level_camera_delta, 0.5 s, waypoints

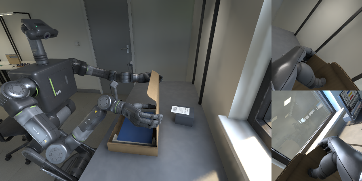R 61 330 451, 96 18 21, 22 -1 -98, 63, tips 15 8 124, 21 86 125, 4 86 125, -12 87 121, -27 87 110. L 128 333 806, 82 18 -55, -56 0 -83, 63, tips 15 -8 124, 21 -86 125, 4 -85 125, -12 -86 122, -27 -88 109. Base. Camera 611, -3 45 89, 100 7 0

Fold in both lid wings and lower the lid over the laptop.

R488501511501532499499t500500500i501498500m500501500r500498501l499502499 L484501494500468500499t500500500i500501500m500501500r500500500l499498499 B500500500
